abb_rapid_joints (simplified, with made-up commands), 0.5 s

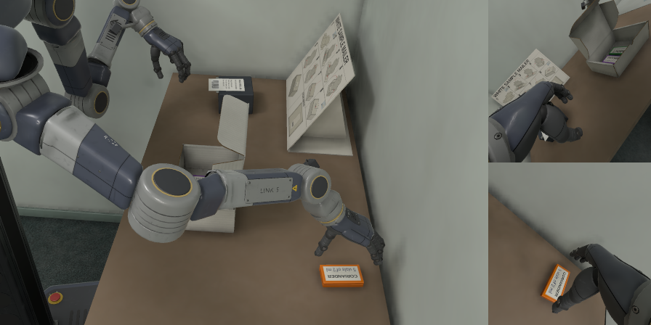R joints 33 73 -99 50 58 -41 40, 691 -265 78, 0 0 -100, 99 -12 0, 96, tips 15 -13 123, 21 106 124, 4 106 125, -13 107 122, -28 104 102. L joints 55 18 5 106 52 -116 -67, 356 379 167, 14 -10 -98, -80 57 -17, 62, tips 15 -8 124, 24 -85 125, 6 -85 125, -9 -41 66, -21 -39 60. Torso joints 639. Base. Camera 320 -946 895, 15 77 -62, 99 -16 4
T_ROB_R: MoveAbsJ [32.8,72.8,-98.5,50.0,57.8,-41.1,40.3], v10, fine, tool0;
T_ROB_R: g_MoveTo 96.0;
T_ROB_R: Set_thumb [15.4,-12.6,122.9];
T_ROB_R: Set_index [21.2,106.1,124.1];
T_ROB_R: Set_middle [3.8,106.4,125.5];
T_ROB_R: Set_ring [-12.9,106.5,121.8];
T_ROB_R: Set_little [-28.1,104.2,102.3];
T_ROB_L: MoveAbsJ [54.9,18.0,4.8,106.0,52.5,-115.9,-67.1], v10, fine, tool0;
T_ROB_L: g_MoveTo 62.2;
T_ROB_L: Set_thumb [15.0,-8.1,124.1];
T_ROB_L: Set_index [23.9,-85.4,125.4];
T_ROB_L: Set_middle [6.5,-85.3,125.2];
T_ROB_L: Set_ring [-9.5,-40.7,66.0];
T_ROB_L: Set_little [-21.3,-38.9,59.9];
Set_torso [639.1];
Set_base [0.0,0.0,0.0];

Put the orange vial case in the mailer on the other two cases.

T_ROB_R: MoveAbsJ [30.6,67.9,-98.5,44.3,55.5,-36.5,39.5], v100, fine, tool0;
T_ROB_R: g_MoveTo 95.9;
T_ROB_R: Set_thumb [15.3,-12.6,123.1];
T_ROB_R: Set_index [21.2,106.2,124.1];
T_ROB_R: Set_middle [3.9,106.0,125.4];
T_ROB_R: Set_little [-28.0,104.2,102.5];
T_ROB_L: g_MoveTo 62.4;
T_ROB_L: Set_thumb [15.2,-8.4,124.1];
T_ROB_L: Set_middle [6.5,-84.9,125.2];
T_ROB_L: Set_ring [-9.5,-40.7,66.1];
T_ROB_L: Set_little [-21.0,-38.9,59.5];
Set_base [-0.2,0.1,0.0];
